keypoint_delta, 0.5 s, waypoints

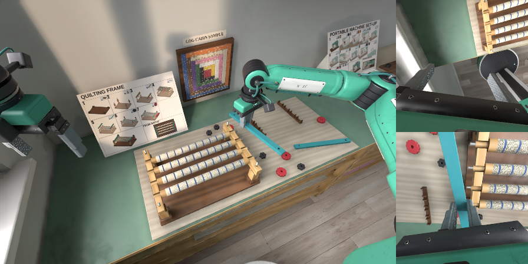R 160 519 504, 0 100 -1, -82 0 -57, 20. L -309 283 218, -1 100 0, 100 1 -6, 110. Base. Camera 709, -4 75 67, 100 5 0

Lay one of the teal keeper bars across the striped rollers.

R463521492486500485515500516 L500500500 B500500500
